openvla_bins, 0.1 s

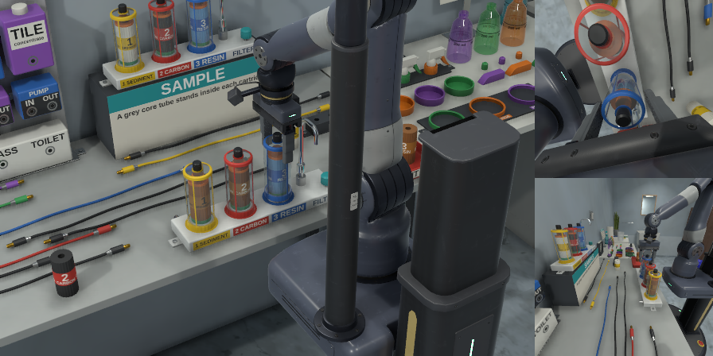R 20 -61 1818, 2 81 58, -53 -48 70, 67. Base. Camera 1949, -2 -82 -58

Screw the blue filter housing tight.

128 128 128 127 93 104 156 128 128 128
